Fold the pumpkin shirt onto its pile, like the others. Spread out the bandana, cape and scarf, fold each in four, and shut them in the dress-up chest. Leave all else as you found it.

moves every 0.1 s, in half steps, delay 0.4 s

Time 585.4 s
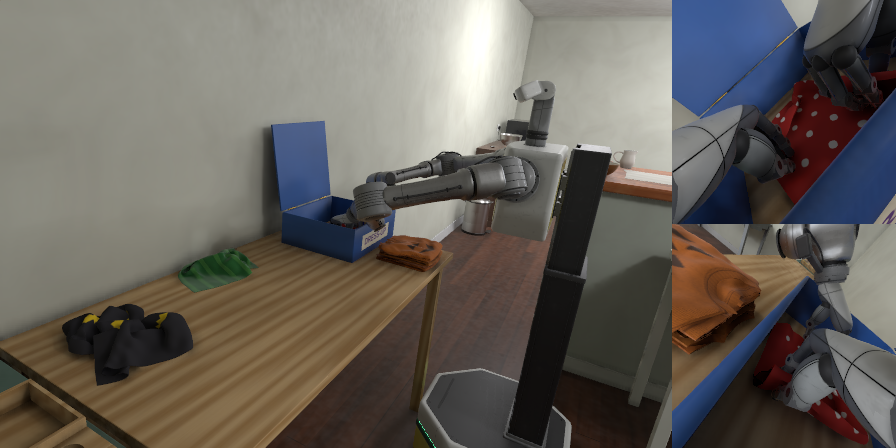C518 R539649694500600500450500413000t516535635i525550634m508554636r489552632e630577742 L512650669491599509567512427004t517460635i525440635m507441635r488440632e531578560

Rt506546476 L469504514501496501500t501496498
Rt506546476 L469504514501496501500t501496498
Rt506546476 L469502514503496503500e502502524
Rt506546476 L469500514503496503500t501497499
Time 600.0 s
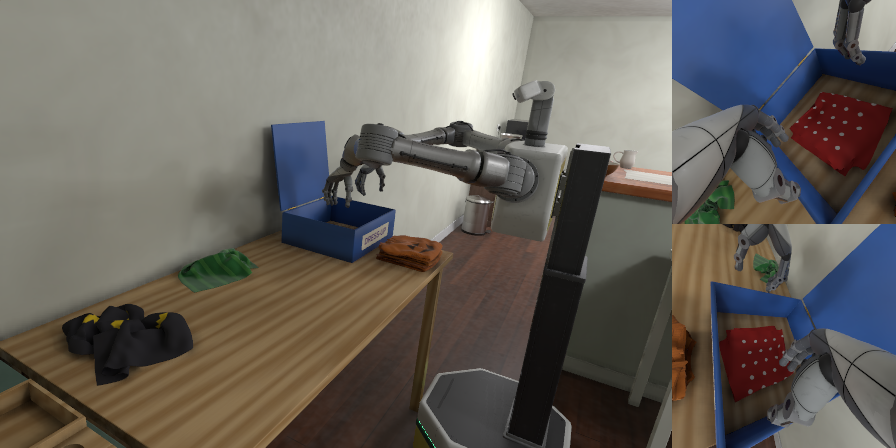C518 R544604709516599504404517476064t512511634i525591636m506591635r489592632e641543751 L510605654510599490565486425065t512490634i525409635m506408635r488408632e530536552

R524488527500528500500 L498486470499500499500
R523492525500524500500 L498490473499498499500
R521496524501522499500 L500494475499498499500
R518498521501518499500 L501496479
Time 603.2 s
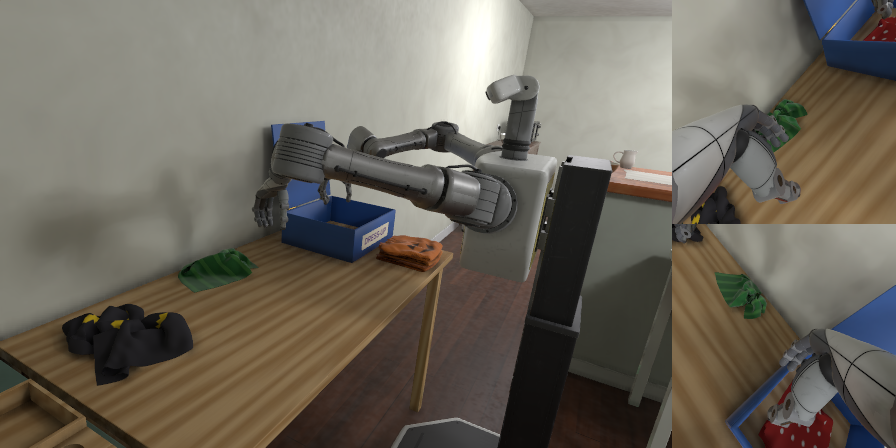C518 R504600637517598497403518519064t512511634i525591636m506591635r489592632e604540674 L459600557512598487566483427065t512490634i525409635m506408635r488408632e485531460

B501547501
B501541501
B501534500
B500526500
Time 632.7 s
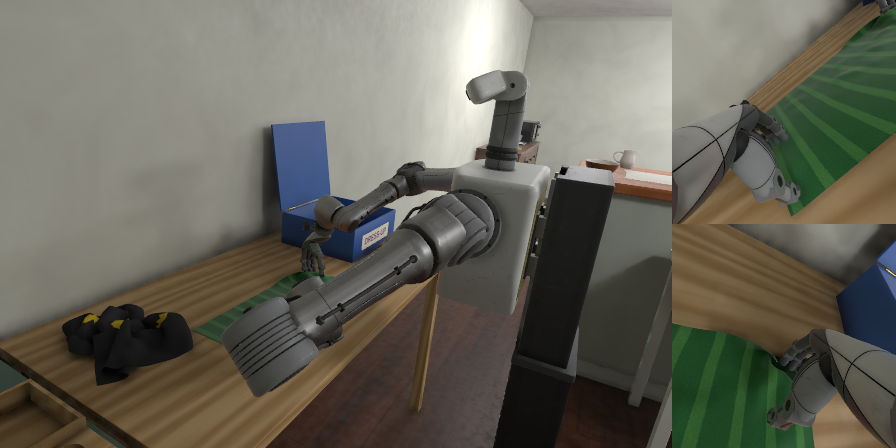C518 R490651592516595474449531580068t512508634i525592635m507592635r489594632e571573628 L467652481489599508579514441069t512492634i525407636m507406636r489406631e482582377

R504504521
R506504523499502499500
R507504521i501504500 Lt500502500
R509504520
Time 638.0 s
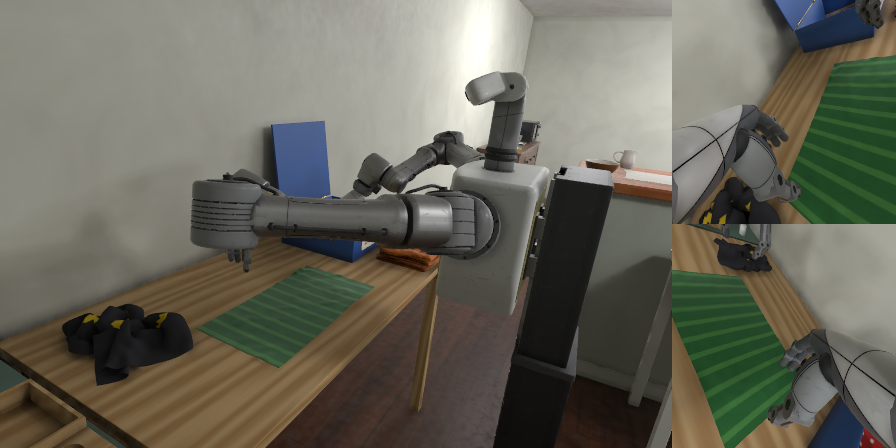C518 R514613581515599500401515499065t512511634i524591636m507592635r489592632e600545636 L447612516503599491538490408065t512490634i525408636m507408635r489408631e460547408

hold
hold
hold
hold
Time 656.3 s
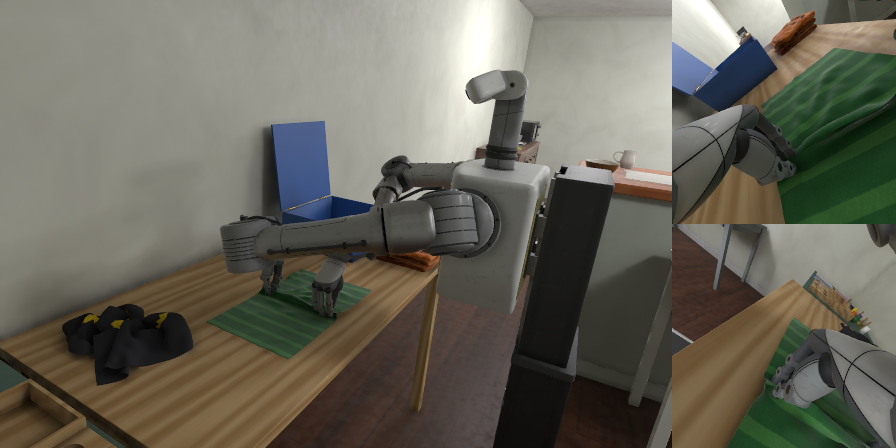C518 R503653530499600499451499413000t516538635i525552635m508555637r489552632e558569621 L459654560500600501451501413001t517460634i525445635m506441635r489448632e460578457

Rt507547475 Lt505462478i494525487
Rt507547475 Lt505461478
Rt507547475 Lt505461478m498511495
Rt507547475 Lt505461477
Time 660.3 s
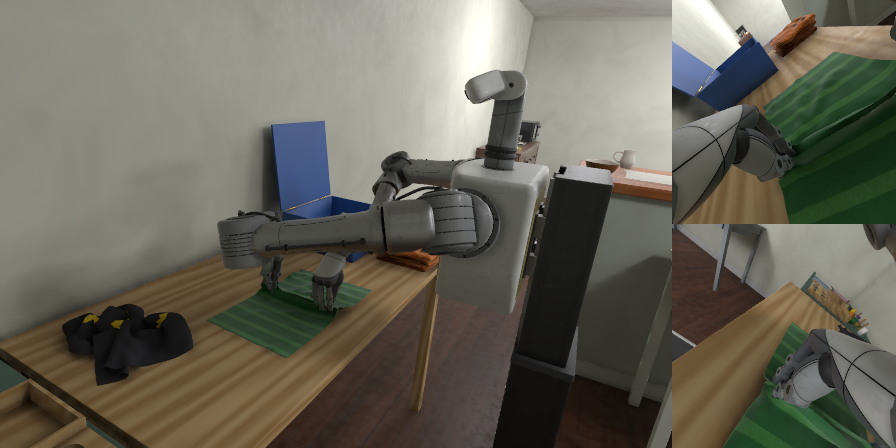C518 R503648530500600499451499413000t516538635i525552635m508555637r489552632e557564622 L458649559500600500451500413000t518455633i525444636m505444634r489448632e459574456

R501492499t507547475 Lt505461477
Rt507547475 Lt505461477
Rt507547475 Lt505461477
Rt507547475 Lt505461477
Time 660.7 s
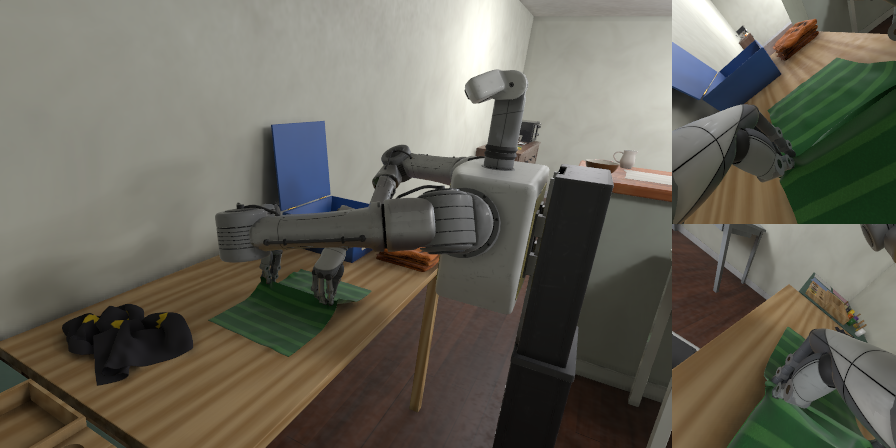C518 R503643531500600499451499413000t516538635i525552635m508555637r489552632e557559622 L457644559500600500451500413000t518455633i525444636m505444634r489448632e458571455

Rt507547475 Lt505461477
R501494499t507547475 L501492499t505461477
R501486499t507547475 L500482497t505461477
R499474499t507547475 L496470496t505461477
R497466497501500499500t507547475 L494464494t505461477
R496460496t507547475 L493458493499502501500t505461477
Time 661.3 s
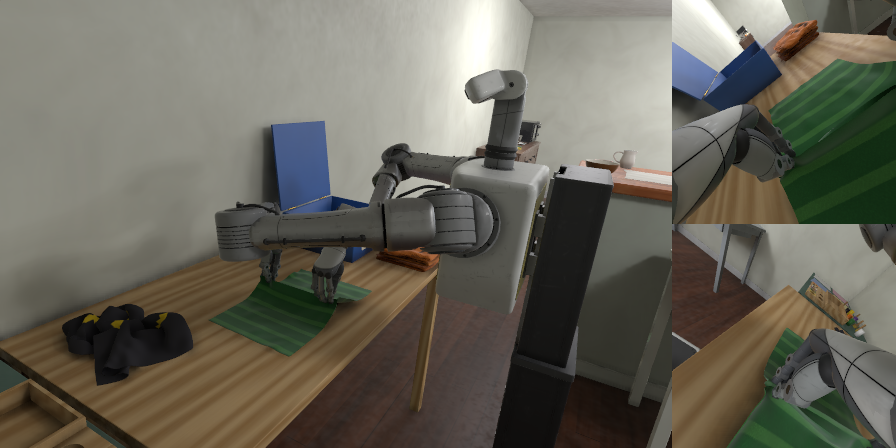C518 R503642531500600499451499413000t516538635i525552635m508555637r489552632e557558622 L457643559500600500451500413000t518455633i525444636m505444634r489448632e458571454

R494456494t507547475 L491454492t505461477
R491454494t507547475 L489452492t505461477e496472501
R490454493501500501500t507547475 L486452492t505461477
R489456492t507547475 L487452490t505461477
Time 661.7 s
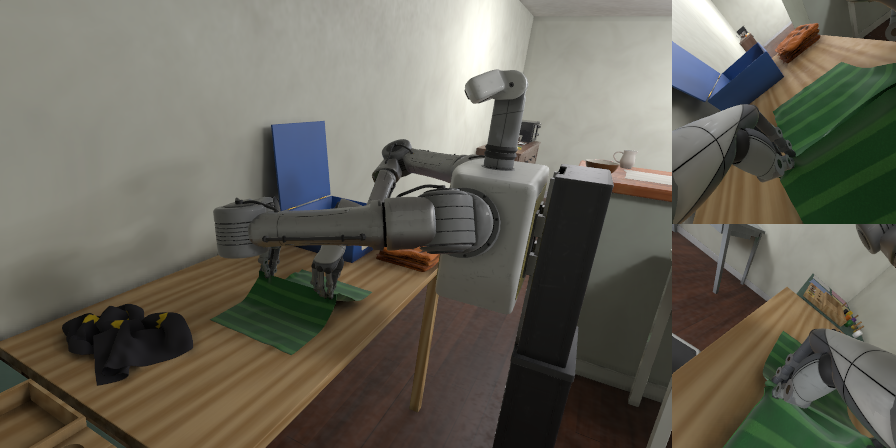C518 R502638531500600500451500413000t516538635i525552635m508555637r489552632e556554622 L456638558500600500451500413000t518455633i525444636m505444634r489448632e458568453

R489456492t507547475 L486452489t505461477
R486456489t507547475 L483454486t505461477
R483456486t507547475e481446476 L483456486t505461477
R482456482t507547475e481450476 L482456485t505461477
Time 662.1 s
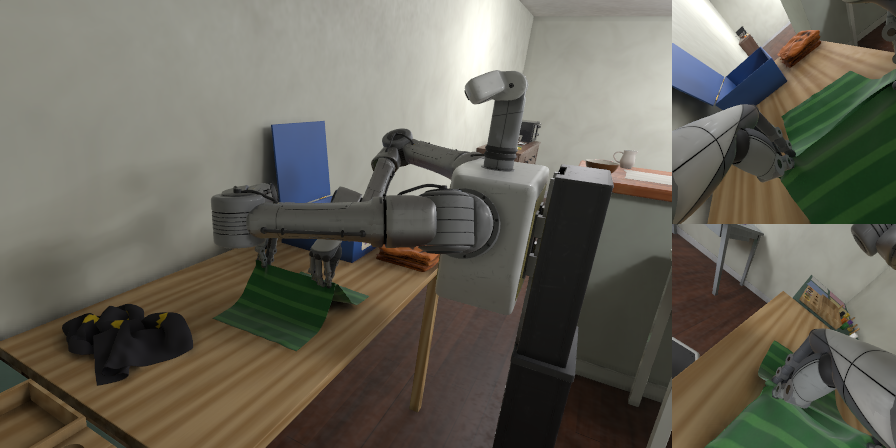C518 R500629530500600500451500413000t516538635i525552635m508555637r489552632e555545621 L454629556499600499450499413000t518455633i525444636m505444634r489448632e457562452

R480456480t507547475 L479456485t505461477
R480458480t507547475 L480456483t505461477
R479458479t507547475 L480458483t505461477
R479458479t507547475 L480458480t505461477
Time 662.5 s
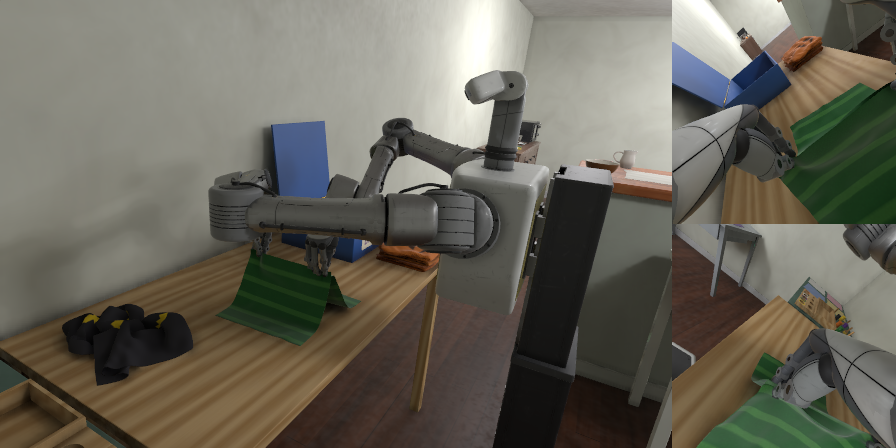C518 R497620528500600501450500413000t516538635i525552635m508555637r489552632e553535618 L450619554499600499450499413000t518455633i525444636m505444634r489448632e456558449

R480460480t507547475e489482486 L479458482t505461477e500478494
R480460480t507547475e486468475 L479460482t505461477
R480462480t507547475 L479462479t505461477
R479460476t507547475 L480460477t505461477
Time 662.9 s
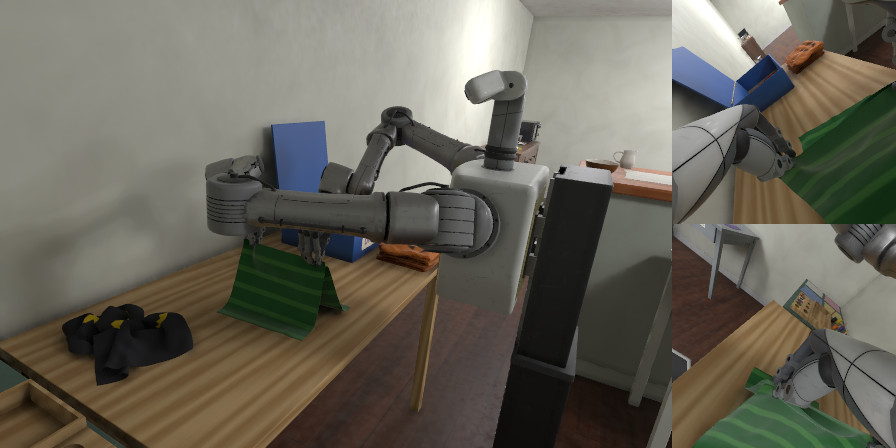C518 R492611524500600501450500413000t516538635i525552635m508555637r489552632e550527613 L445611551499600500450499413000t518455633i525444636m505444634r489448632e456554447

R479462476t507547475 L477460477t505461477
R479462476t507547475 L477462477t505461477
R479464476t507547475 L479464476t505461477
R479466476t507547475 L480466477t505461477
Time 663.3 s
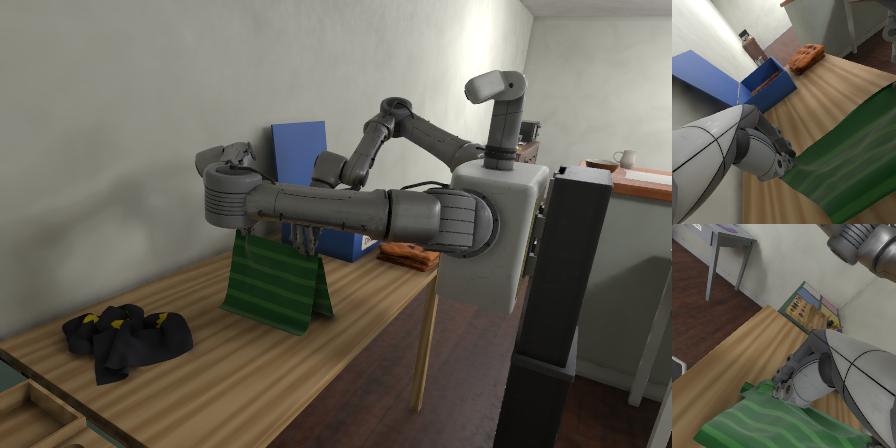C518 R487603520500600501451500413000t516538635i525552635m508555637r489552632e547520608 L441603547499600500450499413000t518455633i525444636m505444634r489448632e456549444

R480470477t507547475 L480468480t505461477
R484476482t507547475 L484474482t505461477
R489480486t507547475 L489478486t505461477
R494486492t507547475e491496489 L494486492500500500500t505461477
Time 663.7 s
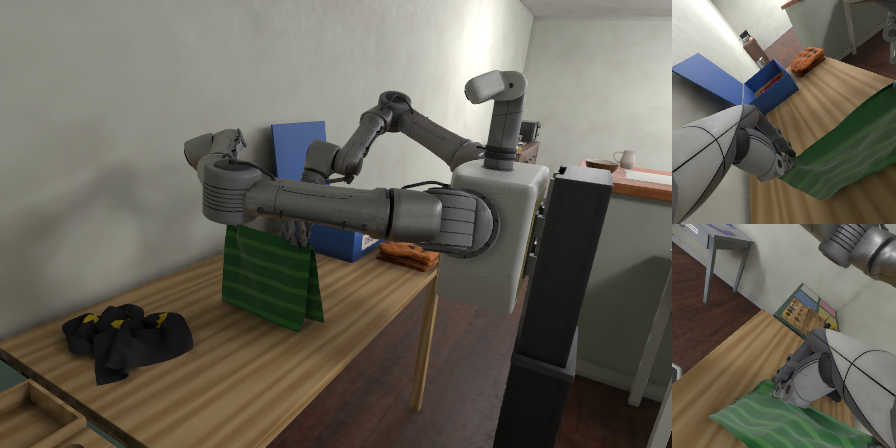C518 R482595515500600501451501413000t516538635i525552635m508555637r489552632e544516603 L435595542499600500450499413000t518455633i525444636m505444634r489448632e456546442

Rt507547475 Lt505461477
Rt507547475 Lt505461477
Rt507547475 Lt505461477
Rt507547475 Lt505461477
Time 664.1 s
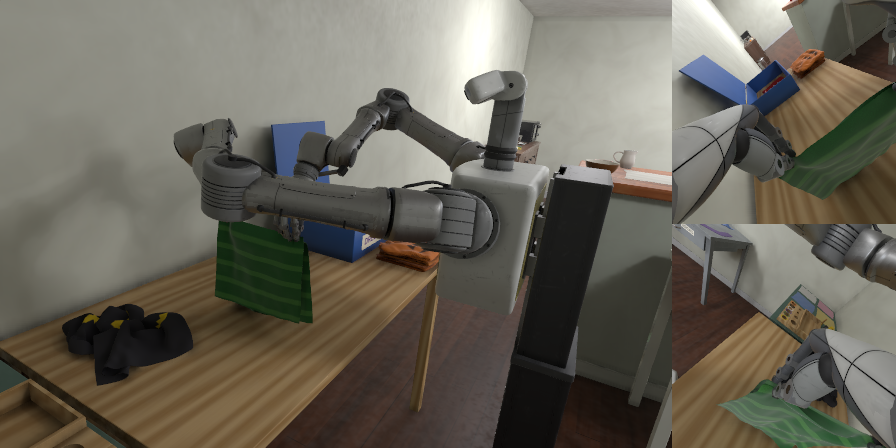C518 R478590511500600501450501413000t516538635i525552635m508555637r489552632e542514599 L431590538500600500450499413000t518455633i525444636m505444634r489448632e456544440

Rt507547475 Lt505461477
Rt507547475 Lt505461477
R506498500t507547475 L504496501t505461477
Rt507547475 Lt505461477
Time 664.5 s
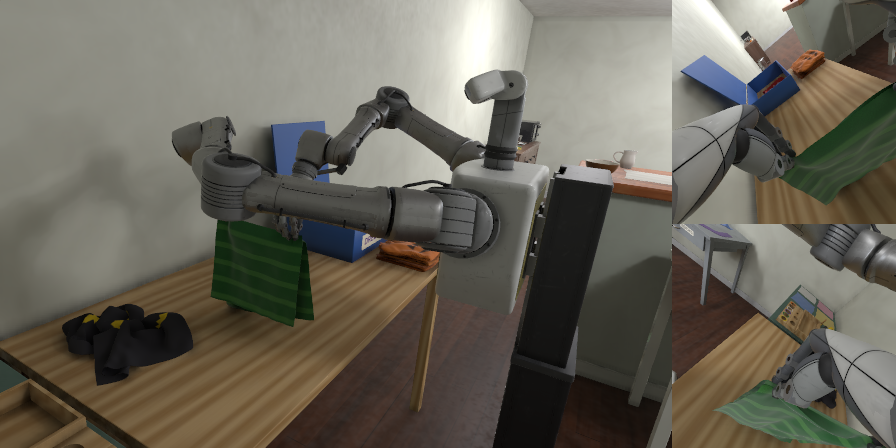C518 R477589510500600501450501413000t516538635i525552635m508555637r489552632e541513598 L431589537500600500450500413000t518455633i525444636m505444634r489448632e456544440

Rt507547475 Lt505461477
Rt507547475 Lt505461477
Rt507547475 Lt505461477
Rt507547475 Lt505461477
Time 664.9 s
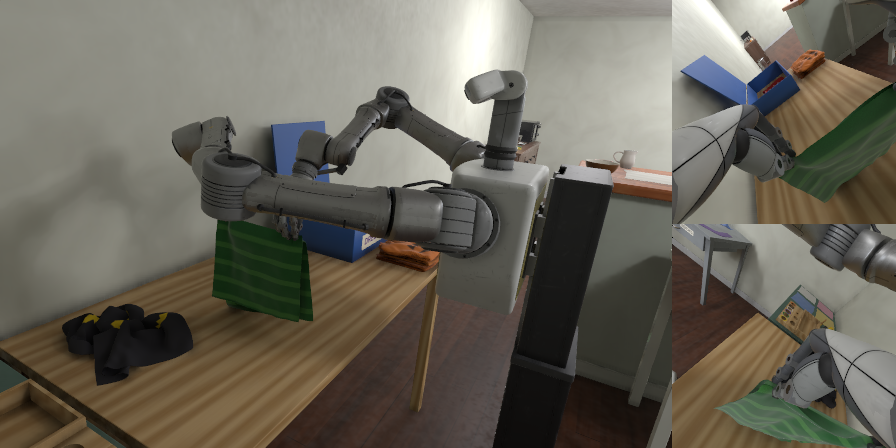C518 R477589510500600501450501413000t516538635i525552635m508555637r489552632e541513598 L431589537500600500450500413000t518455633i525444636m505444634r489448632e456544440

Rt507547475 Lt505461477
Rt507547475 Lt505461477
Rt507547475 Lt505461477
Rt507547475 Lt505461477
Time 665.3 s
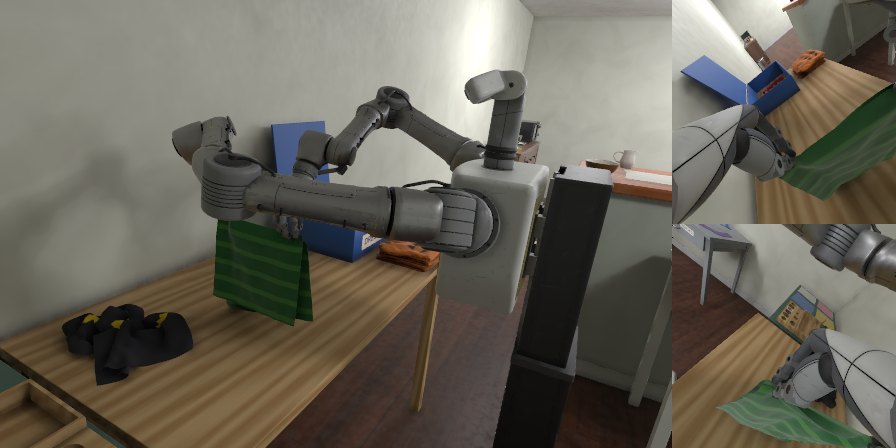C518 R477589510500600501450500413000t516538635i525552635m508555637r489552632e542513598 L431589537500600500450500413000t518455633i525444636m505444634r489448632e456544440

Rt507547475 Lt505461477
Rt507547475 Lt505461477
Rt507547475 Lt505461477
Rt507547475 Lt505461477
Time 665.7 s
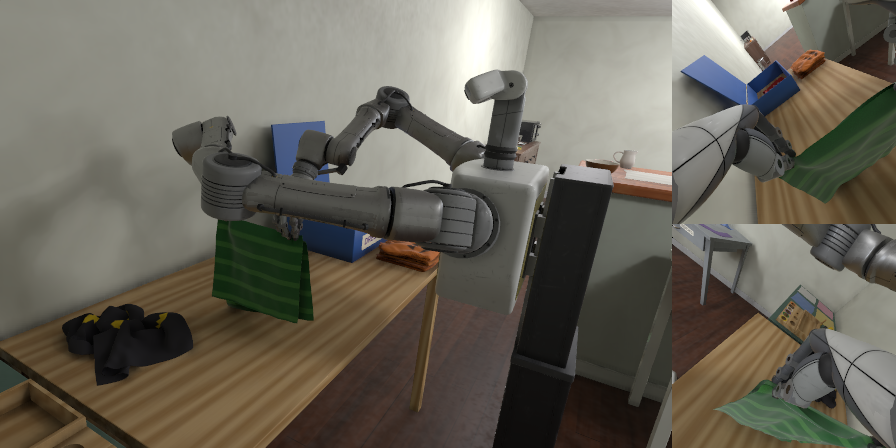C518 R477589510500600501450500413000t516538635i525552635m508555637r489552632e542513598 L431589537500600500450500413000t518455633i525444636m505444634r489448632e456544440

Rt507547475 Lt505461477
Rt507547475 Lt505461477
Rt507547475 Lt505461477
R506500503t507547475 L504500504t505461477
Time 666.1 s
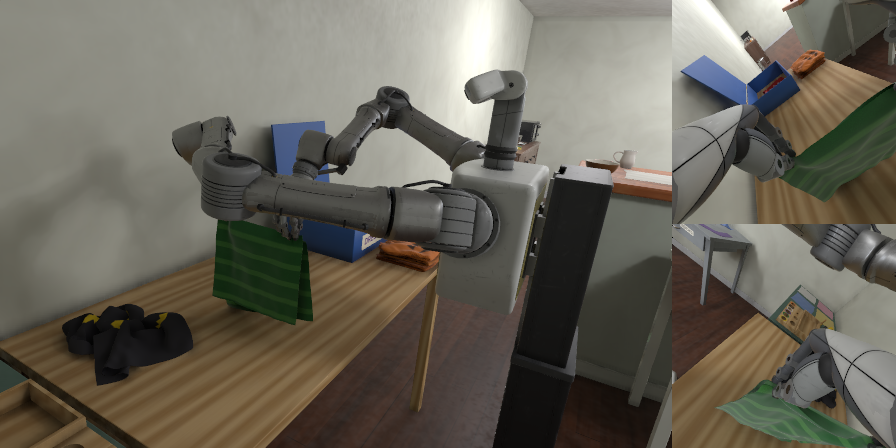C518 R477589510500600501450501413000t516538635i525552635m508555637r489552632e541513598 L431589537500600500450500413000t518455633i525444636m505444634r489448632e456544440

R509504508t507547475 L507504510t505461477
R511510517t507547475 L510510516t505461477
R513516524t507547475 L511516523t505461477e500506525
R517520528499500499500t507547475 L513520527t505461477e502506527
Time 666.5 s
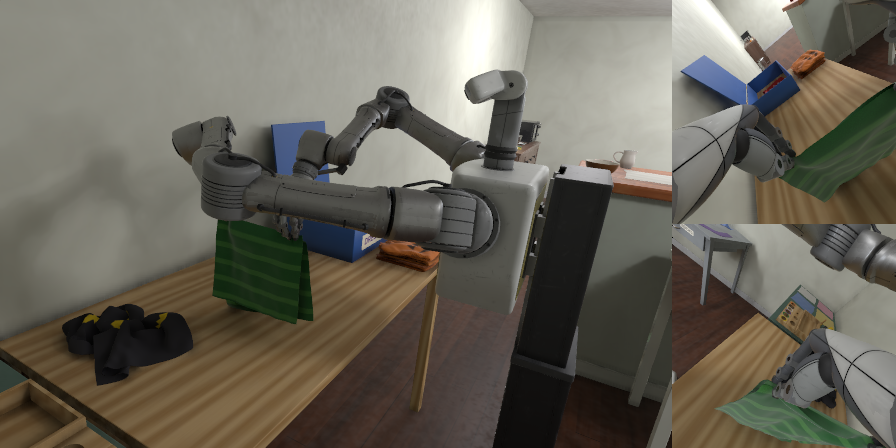C518 R477589510500600501450501413000t516538635i525552635m508555637r489552632e541513598 L431589537500600500450500413000t518455633i525444636m505444634r489448632e456544440

R519522532t507547475 L516524530t505461477
R520524531t507547475 L519526530t505461477
R519526530t507547475 L519528530503500500500t505461477
R519530527t507547475 L519528530t505461477
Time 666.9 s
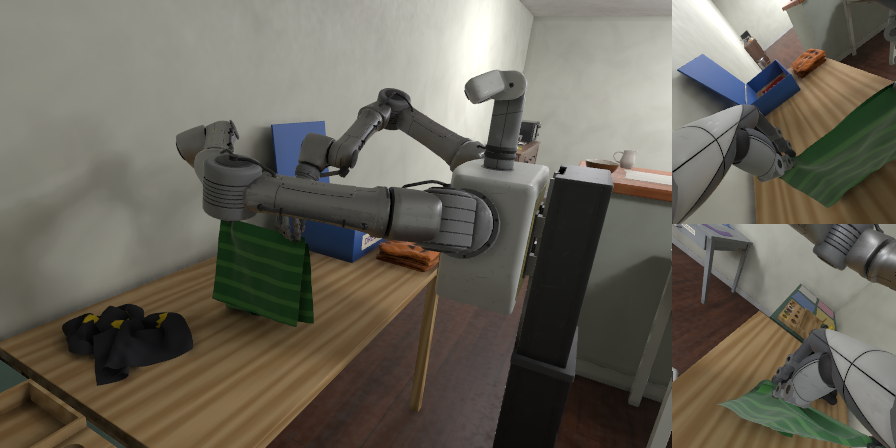C518 R479592514500600501450500413000t516538635i525552635m508555637r489552632e543514601 L432592541500600500450500413000t518455633i525444636m505444634r489448632e456545442

R519530527t507547475e513518521 L517530525t505461477
R519532527t507547475e513516518 L517532525t505461477
R517532525t507547475 L517532525t505461477
R517534525t507547475 L517532525t505461477
